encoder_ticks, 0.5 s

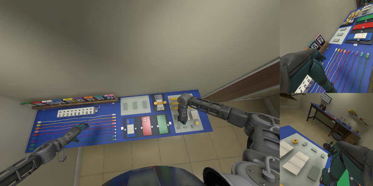R joints 32 62 -77 97 79 -85 -143, 258 -365 86, 0 -3 -100, -100 3 0, 27, tips 16 18 107, 17 76 107, 6 44 74, -10 40 66. L joints 64 101 -125 118 -7 1 61, 252 414 155, 0 0 -100, -82 57 0, 96, tips 15 12 123, 21 -106 124, 4 -106 125, -13 -107 122. Torso joints 627. Base. Head -9 69. Camera 215 -8 907, 36 -5 -93, -15 -99 0
2409,2750,1169,3149,2950,1076,422,27,16,18,107,17,76,107,6,44,74,-10,40,66,2772,3199,629,3393,1971,2063,2746,96,15,12,123,21,-106,124,4,-106,125,-13,-107,122,627,0,0,2048,1950,2830

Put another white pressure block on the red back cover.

2385,2762,1182,2985,2976,1123,233,27,16,17,107,17,75,108,6,44,73,-10,41,65,2771,3199,630,3393,1971,2062,2746,96,15,12,123,21,-106,124,4,-106,125,-13,-107,122,627,0,0,2048,1948,2830
